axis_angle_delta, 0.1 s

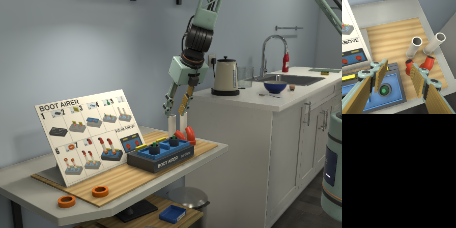R 708 -165 193, 32 -38 -87, -78 -63 -1, 58. Base. Camera 486 1211 518, 17 -96 -24, -99 -17 0

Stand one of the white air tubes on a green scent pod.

position: 1.0 -4.8 0.7; rotation: -0.05 -0.01 -1.00 9.0; gripper: 6.3
base: 0.0 0.0 0.0
